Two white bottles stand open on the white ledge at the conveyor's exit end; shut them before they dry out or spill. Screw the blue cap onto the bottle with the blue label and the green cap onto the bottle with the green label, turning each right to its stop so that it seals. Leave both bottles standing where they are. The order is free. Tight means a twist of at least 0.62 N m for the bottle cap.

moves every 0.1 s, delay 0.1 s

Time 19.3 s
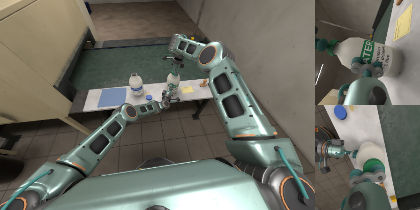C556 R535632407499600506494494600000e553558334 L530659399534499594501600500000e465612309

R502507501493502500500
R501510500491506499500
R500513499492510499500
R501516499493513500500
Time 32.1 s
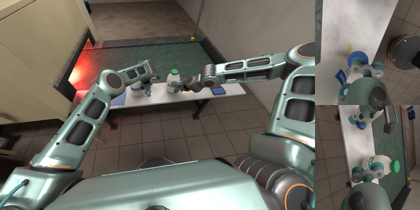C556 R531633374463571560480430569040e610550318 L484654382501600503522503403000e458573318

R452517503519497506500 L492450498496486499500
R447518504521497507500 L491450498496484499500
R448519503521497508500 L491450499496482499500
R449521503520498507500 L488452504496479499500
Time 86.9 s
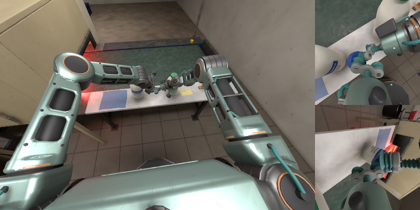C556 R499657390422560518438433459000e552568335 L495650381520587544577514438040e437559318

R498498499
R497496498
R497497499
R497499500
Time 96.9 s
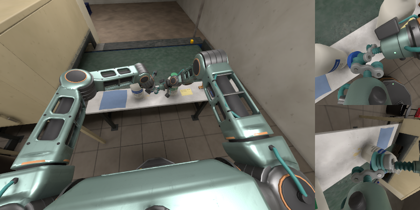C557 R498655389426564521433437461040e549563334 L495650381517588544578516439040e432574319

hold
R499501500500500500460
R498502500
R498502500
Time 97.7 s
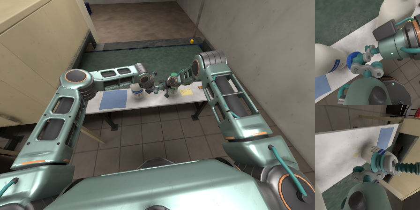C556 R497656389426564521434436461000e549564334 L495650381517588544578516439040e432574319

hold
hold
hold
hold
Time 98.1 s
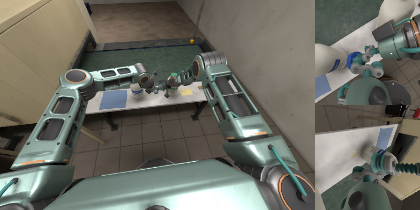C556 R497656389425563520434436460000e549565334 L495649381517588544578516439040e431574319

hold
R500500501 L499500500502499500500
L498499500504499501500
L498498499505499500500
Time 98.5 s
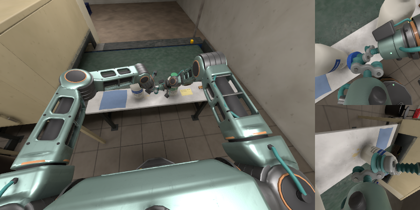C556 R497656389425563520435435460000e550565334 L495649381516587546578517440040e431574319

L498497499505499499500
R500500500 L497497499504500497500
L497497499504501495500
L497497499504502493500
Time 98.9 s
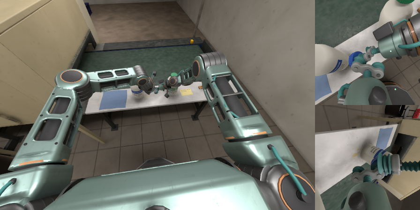C556 R497656389425563520435435460000e550565334 L494648381518584552579519441040e428574318

L498497499503504492500
R501501500 L498497499502505490500
L498497499501505490500
L498497499501503493500
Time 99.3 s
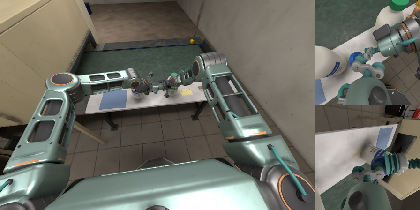C556 R497656389425563520435435460000e550565334 L493648381531579553577512437040e419576317

hold
hold
hold
hold
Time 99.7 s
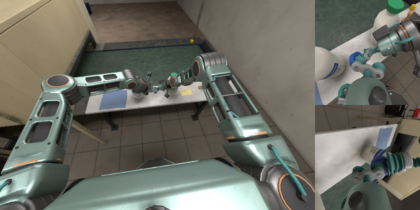C556 R497656389425563520435435460000e550565334 L493647381535577553576510436040e415577316

hold
L499499500500500499500
L499499499500503494500
L499498499500507488500
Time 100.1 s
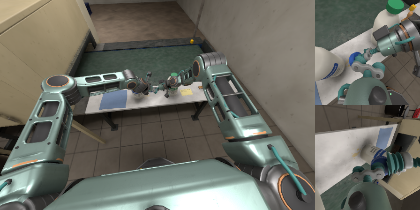C556 R497656389425563520435435460000e550565334 L493647381536576553576509436040e415577316

L498497499500509483500
R500500500 L496496499501509482500
L496495498501509482500
L496495498502509483500
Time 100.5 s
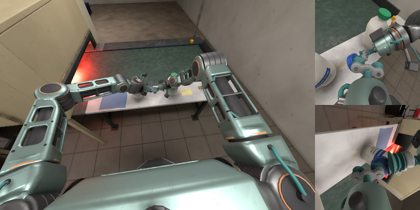C556 R497656389425563520435435461000e550565334 L493646380559565548568492427040e406584312

L496496499502508483500
L496497499502507484500
L496498499501505490500
L497499500501502496500
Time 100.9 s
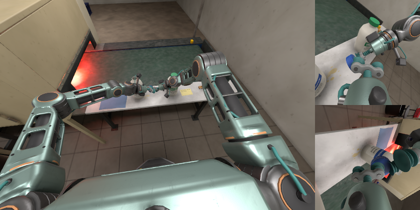C556 R497656389425563520435435461000e550565334 L492645379577549541556480419040e399591307

hold
L500499500
hold
hold
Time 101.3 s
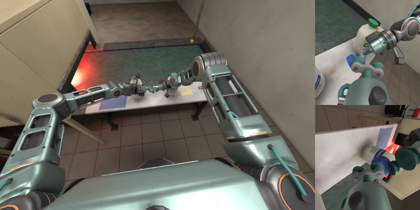C556 R497656389425563520435435461000e550565334 L492645379578547541555480419040e398593307

L499500501500500499500
L498499500501502495500
L497498499502504491500
R500500500 L497498499502505487500
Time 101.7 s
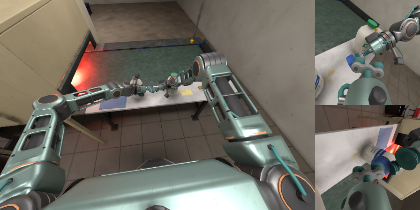C556 R497656389425563520435435461000e550565334 L492645379581543540552478418040e398594306

L496498499502506484500
L496498499503508482500
L495498498503510481500
L495498498503510481500
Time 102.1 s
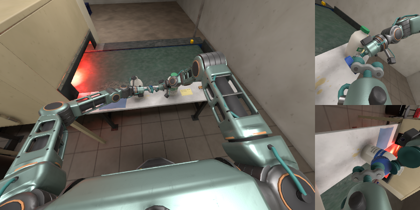C556 R497657389425563520434436461000e550565334 L491644379592522532537470412040e398602303

L495499498503509483500
L496499499502505489500
hold
hold
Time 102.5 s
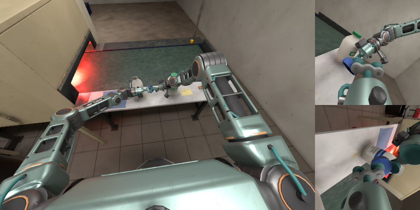C557 R497657389425563520435435461000e549565334 L490644378597502522522467408040e402612302

hold
hold
L499500500499500502500
L499501500498498507500
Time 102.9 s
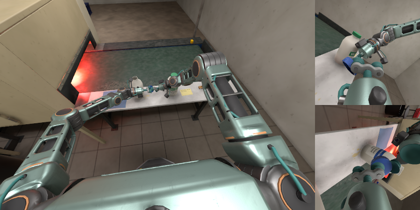C556 R497656389425563520435435461000e550565334 L490644378597503523522467408040e402612302

L500501500498497511500
R501499500 L500501500498497512500
R501499500 L501501500498497512500
L501502500498497512500
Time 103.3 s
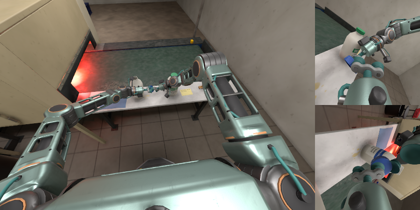C556 R497656389425563520435435461000e550565334 L490644378595518526531468410040e399606303

R501499500 L501502500498496512500
L501502501497496512500
L500501500498497509500
L500501500
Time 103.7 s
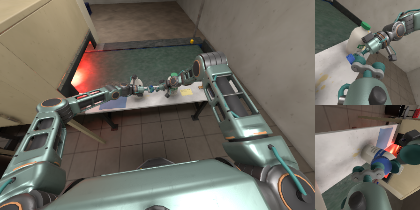C556 R498656389425563520435435460000e550565334 L490645379589535531541472413040e398598305

hold
hold
hold
hold
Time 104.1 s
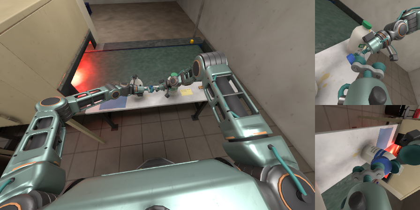C557 R498656389425563520435435460000e550565334 L490645378588536531542472414040e398597305

hold
hold
R500499500
hold
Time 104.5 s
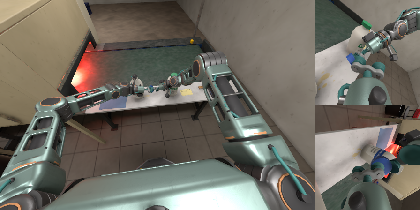C556 R498656389425563520435435460000e550565334 L490645378588536531542472413040e398597305

hold
R501499500 L500500500499499501500
L501500500499498504500
R501499500 L502500500499497505500
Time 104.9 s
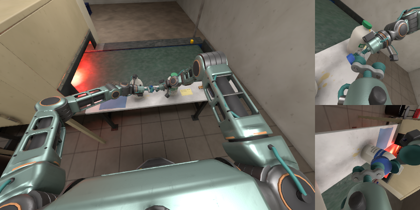C556 R498656389425563520435435460000e550565334 L490645379587537532543472414040e398596306

R501499500 L503500500499497505500
L503500500499497505500
L503500501499497505500
R501500501 L502500501499498504500
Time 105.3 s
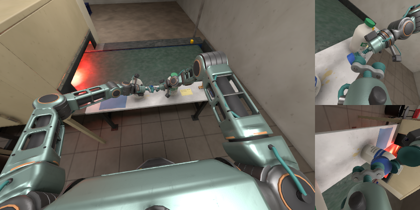C556 R498656389425563520435435460000e550565334 L491645379583544535549475416040e398593307

L501500500
R500500500
hold
hold
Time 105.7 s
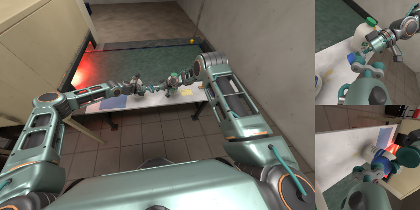C556 R498656389425563520435435460000e550565334 L492645379581547536550476417040e399592307

hold
L500500500500500499500
L500499500502502493500
L499498500503504487500
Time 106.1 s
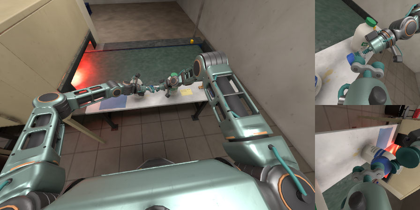C556 R498656389425563520435435460000e550565334 L492645379582545535550475417040e399592307

R500500500 L497498499503506485500
R501500500 L497498499503506486500
R502500500 L497499499503506487500
L498498499502506488500
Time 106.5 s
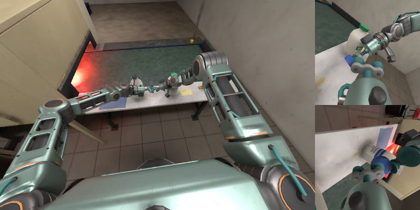C556 R498656389425563520435436460000e550565334 L492644378592526530537470412040e399600305

R502499500 L497499499502506489500
L497499499502506490500
L497500499501503494500
hold
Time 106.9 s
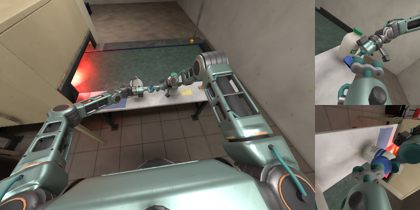C556 R498656389425563520434436460000e550564334 L491644378597511522524468408040e401607304

R502500500 L499500500
hold
hold
hold
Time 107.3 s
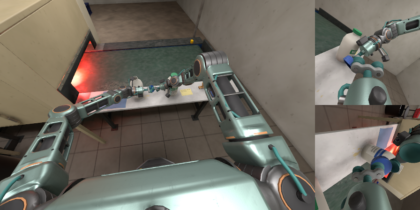C556 R499656389425563520435435460000e551565334 L491644378597510522524468408040e401608303

hold
L500501500498500506500
L501502500496499512500
L501502501496496515500
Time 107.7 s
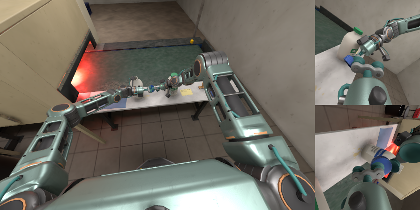C556 R499656389425563520435435461000e551565334 L491644378596516522526468409040e401606304

R500499499 L500502501497494515500
L499502501498493515500
L499502501498494514500
R500499500 L500502500498495511500e500488503
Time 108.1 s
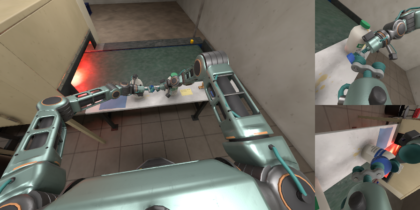C556 R499656389425563520435435461000e551564334 L491645378588537529541472413040e399596306

R501499500 L501502500499496508500
R502499500
hold
R502498500
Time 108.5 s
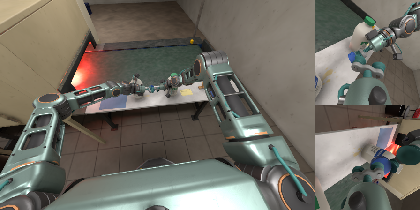C556 R499656389425563520435436460000e551564334 L491646379583546533547475415040e399593307

hold
hold
R501498500 L499501500
L499501500499500500500
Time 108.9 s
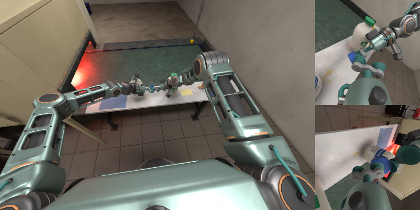C556 R499656389425563521434436460000e551564334 L491646379583546533547475415040e399593307

hold
hold
L499501500500502498500
R502499500 L498500499501504493500
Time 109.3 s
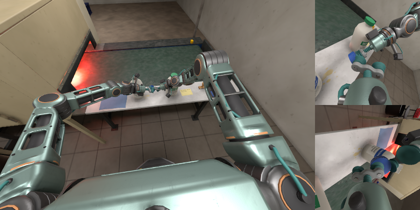C556 R499655389425563521434436460000e551564334 L491646379583546532547475415040e399592307

L497499499501505489500
L496499499501506488500
L496499499502506488500
L498499499502505489500
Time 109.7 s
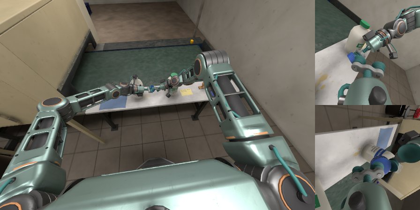C556 R499655389426564520434436461000e551564334 L490645378591533526536470412040e399597306

L499500500500502496500
L500501500498497506500
R502499499 L501501500498494512500
L501502500498494512500
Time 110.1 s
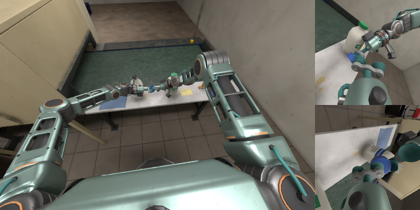C557 R500655389425563520435435460000e551564334 L491645378591532527537470412040e399599305

R501498500 L499501500
L497500500500501499500
L497500499501505491500
R502500500 L497500499502507486500
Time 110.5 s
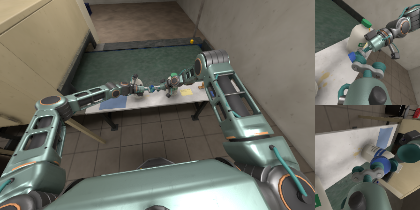C556 R500655389425563521434436460000e551563334 L491645378588537529540472413040e398595306

hold
R502499500 L499500501499498503500
R502498500 L501501501498494511500
L500501500498495511500
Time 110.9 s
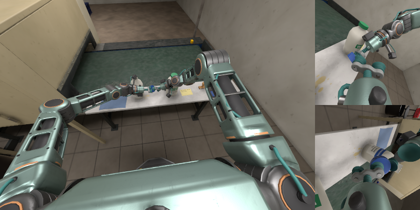C557 R500655389425563521435435461000e551563334 L491645378591532527537470412040e399599305

L499501500499497507500
hold
hold
hold
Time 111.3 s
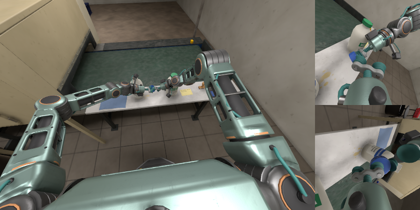C556 R500655389425563521435435461000e551563334 L491645379586540531543473414040e399595306

L499501499
hold
hold
hold
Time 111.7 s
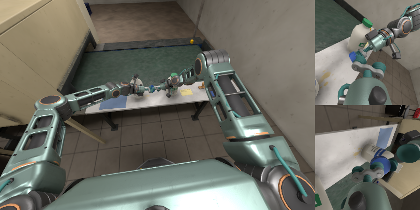C556 R500655389425563521435436460000e551563334 L491646379586540531543473414040e399595306

L498500499500502497500
R502499500 L498500499501505490500
L497499499502508485500
L496499499502509483500
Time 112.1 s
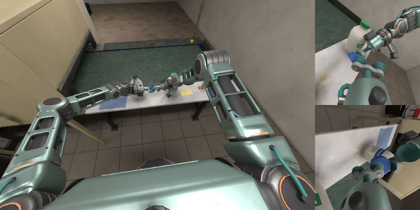C556 R500655389426563521434436460000e551563334 L491645378591532527536470412040e399597306

L496498499502508483500
L496499499502507485500
L497499500501503493500
L499500500499497506500
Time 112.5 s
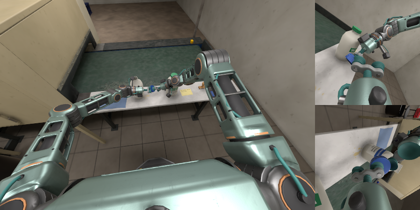C556 R500655389426564521434436461000e551563334 L490645378598511517520467408040e402607304

R502499499 L500501501497492515500
L501501501497491517500
L500502500498492516500
L500502500498494514500
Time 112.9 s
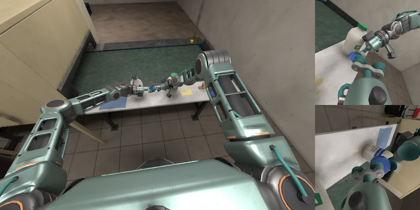C556 R500655389425563521435435461000e552563334 L491645378592530526535470411040e400600305

R501499500 L499501500499498506500
L498500500500504494500
L496499499501507486500
R501500500 L496498499502508483500
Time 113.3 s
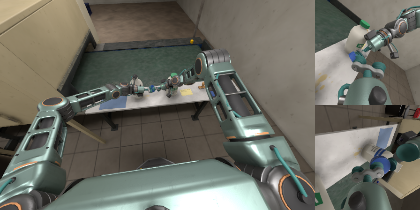C556 R500655389425563521434436461000e551563334 L491645378591532526536470412040e399597306

L496498499503508484500
L496498499503507485500
L497499500501503493500
L499500501499497506500
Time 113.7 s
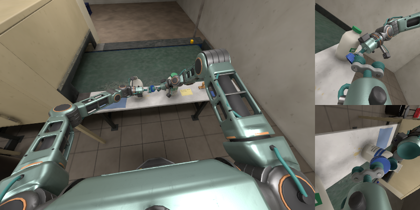C556 R500655389425563521434436461000e551562334 L490645378598511517520467408040e402607304

R502499500 L500500501498493515500
R502499499 L500501501497492518500
R502499499 L500502500497493515500
L499501501498495511500
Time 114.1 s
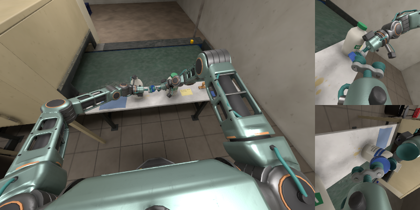C556 R501654389425563521435435461000e552563334 L491645378592530526535470411040e400600306

L498501500499497507500
hold
hold
hold
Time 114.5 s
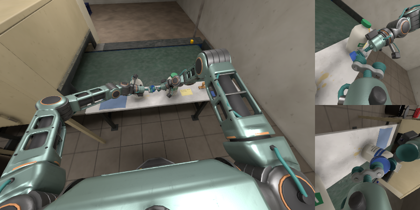C556 R501654388425563521435435461000e552562334 L491646378588537529541472413040e399595306

hold
hold
L498501500501501497500
L497500500502504490500
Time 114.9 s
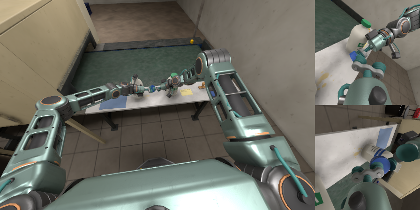C556 R501654388425563521435435461000e552562334 L491646378588537529540472413040e399595306

R501498500 L496500500503505486500
L496500499504506485500
L497500499504505485500
R500500500 L501500500498498505500
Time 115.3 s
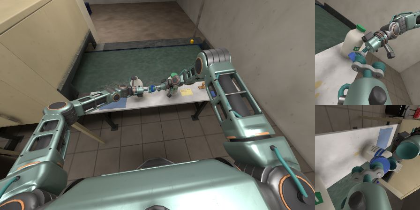C556 R501654388426564521434436461000e551562334 L490645378595518523528469409040e400603304

hold
L500498500499498506500
hold
hold
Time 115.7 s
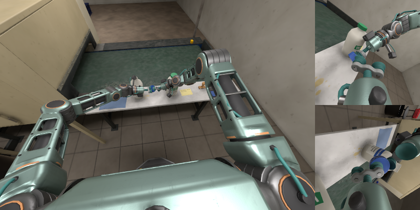C556 R500654389425563520435435460000e551563334 L490645378593526526533470411040e399601305

hold
R501500500 L499499500500502497500
R502500500 L499499499501504491500
R502500500 L497499499502506486500
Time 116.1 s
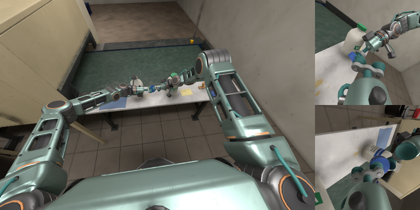C556 R501654389425563520435435461000e552562334 L490645378594523524531469410040e400601305

L495499500503507484500
L495499500503507484500
L496499499503507485500
R503499500 L497500500501503494500
